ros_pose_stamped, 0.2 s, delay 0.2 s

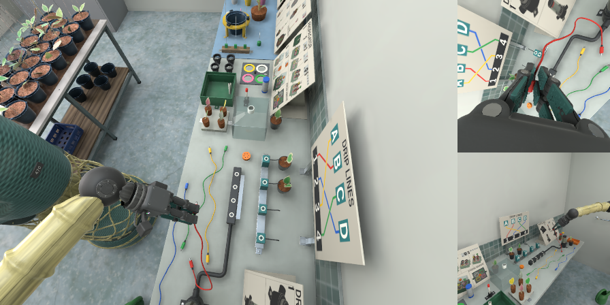R 840 -131 332, 67 -9 -74, -75 -8 -66, 11. Base. Camera 990 -211 913, -9 43 -90, 99 8 -6
pose: {position: {x: 0.8397, y: -0.1311, z: 0.3325}, orientation: {x: -0.675, y: 0.644, z: -0.291, w: 0.213}}
gripper: {position: 0.0108}
base: {forward: 0.0000, left: 0.0000, turn_left: 0.000}

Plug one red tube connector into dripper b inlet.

pose: {position: {x: 0.9109, y: -0.0498, z: 0.2883}, orientation: {x: -0.774, y: 0.543, z: -0.286, w: 0.156}}
gripper: {position: 0.0003}
base: {forward: 0.0001, left: 0.0000, turn_left: 0.000}
